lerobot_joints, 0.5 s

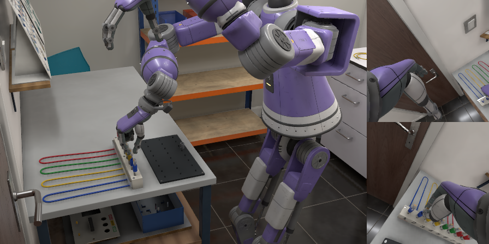R joints 87 17 -95 91 37 -78 89, 518 20 98, 0 0 -100, 99 -10 0, 0, tips 15 38 124, 16 57 125, 7 45 63, -10 43 56. L joints 110 37 -48 85 63 -108 35, 536 209 497, 0 0 -100, -100 0 0, 96, tips 15 12 123, 21 -106 124, 4 -106 125, -13 -107 122. Torso joints 516. Base. Camera 765 1156 773, -31 -84 -45, -94 35 -1
{"right_j1.pos": 87.2, "right_j2.pos": 16.6, "right_j3.pos": -95.1, "right_j4.pos": 91.0, "right_j5.pos": 37.3, "right_j6.pos": -78.0, "right_j7.pos": 89.2, "right_grip.pos": 0, "right_thumb_x.pos": 14.7, "right_thumb_y.pos": 38.1, "right_thumb_z.pos": 124.0, "right_index_x.pos": 16.0, "right_index_y.pos": 56.5, "right_index_z.pos": 125.2, "right_middle_x.pos": 6.8, "right_middle_y.pos": 44.7, "right_middle_z.pos": 63.0, "right_ring_x.pos": -9.9, "right_ring_y.pos": 43.0, "right_ring_z.pos": 55.5, "left_j1.pos": 109.7, "left_j2.pos": 36.7, "left_j3.pos": -48.3, "left_j4.pos": 84.7, "left_j5.pos": 62.9, "left_j6.pos": -108.0, "left_j7.pos": 34.8, "left_grip.pos": 100, "left_thumb_x.pos": 15.1, "left_thumb_y.pos": 12.0, "left_thumb_z.pos": 123.1, "left_index_x.pos": 21.1, "left_index_y.pos": -105.7, "left_index_z.pos": 124.2, "left_middle_x.pos": 4.0, "left_middle_y.pos": -106.2, "left_middle_z.pos": 125.3, "left_ring_x.pos": -12.5, "left_ring_y.pos": -106.9, "left_ring_z.pos": 121.5, "t1.pos": 516.3, "forward.pos": 0.0, "left.pos": 0.0, "turn_left.pos": 0.0}

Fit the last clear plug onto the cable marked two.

{"right_j1.pos": 86.5, "right_j2.pos": 16.4, "right_j3.pos": -95.4, "right_j4.pos": 90.4, "right_j5.pos": 36.6, "right_j6.pos": -77.3, "right_j7.pos": 89.4, "right_grip.pos": 0, "right_thumb_x.pos": 17.7, "right_thumb_y.pos": 52.1, "right_thumb_z.pos": 119.0, "right_index_x.pos": 19.0, "right_index_y.pos": 41.5, "right_index_z.pos": 119.2, "right_middle_x.pos": 6.7, "right_middle_y.pos": 44.8, "right_middle_z.pos": 63.0, "right_ring_x.pos": -9.8, "right_ring_y.pos": 42.2, "right_ring_z.pos": 56.0, "left_j1.pos": 109.7, "left_j2.pos": 36.7, "left_j3.pos": -48.3, "left_j4.pos": 84.7, "left_j5.pos": 62.9, "left_j6.pos": -108.0, "left_j7.pos": 34.8, "left_grip.pos": 100, "left_thumb_x.pos": 15.1, "left_thumb_y.pos": 12.0, "left_thumb_z.pos": 123.1, "left_index_x.pos": 21.1, "left_index_y.pos": -105.7, "left_index_z.pos": 124.2, "left_middle_x.pos": 4.0, "left_middle_y.pos": -106.2, "left_middle_z.pos": 125.3, "left_ring_x.pos": -12.5, "left_ring_y.pos": -106.9, "left_ring_z.pos": 121.5, "t1.pos": 516.3, "forward.pos": 0.0, "left.pos": 0.0, "turn_left.pos": 0.0}
